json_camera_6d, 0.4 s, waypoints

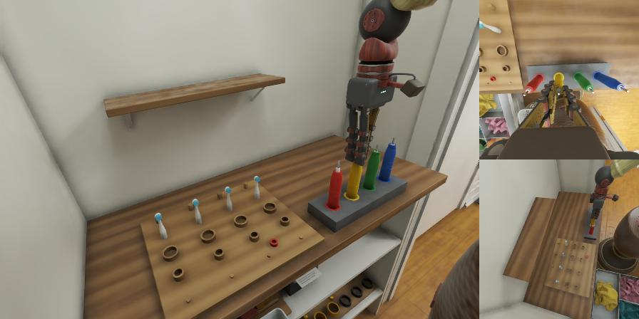R 288 -14 556, 8 88 46, 87 -29 41, 15. Base. Camera 432, -7 -88 -47
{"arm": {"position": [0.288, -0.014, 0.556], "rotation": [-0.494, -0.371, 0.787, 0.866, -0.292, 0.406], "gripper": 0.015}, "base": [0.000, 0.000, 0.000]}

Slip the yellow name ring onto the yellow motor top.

{"arm": {"position": [0.287, -0.013, 0.556], "rotation": [-0.498, -0.373, 0.783, 0.864, -0.290, 0.411], "gripper": 0.033}, "base": [0.000, 0.000, 0.000]}
